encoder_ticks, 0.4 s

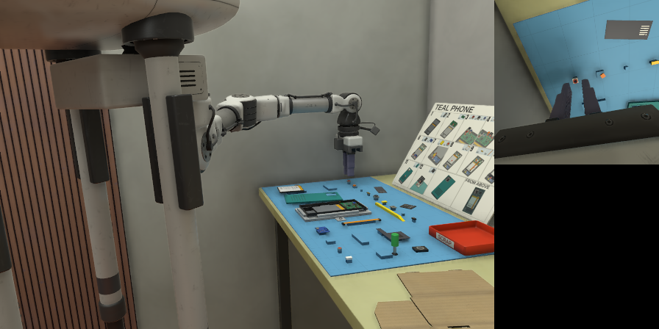R joints -31 98 96 63 -99 -89 5, 889 -8 44, 0 0 -100, -60 -80 0, 19. Torso joints 599. Base. Camera -228 -652 346, 69 69 -20, 70 -72 -6
1699,3158,3135,2764,918,1038,2109,19,599,0,0,2048

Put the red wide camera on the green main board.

1701,3158,3136,2760,922,1040,2111,19,599,0,0,2048
